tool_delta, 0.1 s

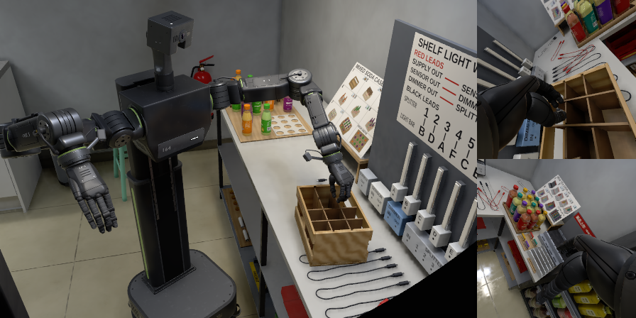R -298 554 685, 0 100 0, 65 0 -76, 81, tips 13 -10 103, 18 89 104, 3 90 105, -11 90 102, -24 88 86. L 316 808 1071, 0 100 -1, -53 1 85, 14, tips 12 -26 104, 20 -53 106, 6 -53 105, -8 -34 54, -18 -33 49. Base. Camera 1806, 0 52 85, 100 1 0

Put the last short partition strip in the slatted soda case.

R500500500500500500500t500500500 L502495499500500484501t500500500i500500500m500500500r500500501l501500500 B500500500
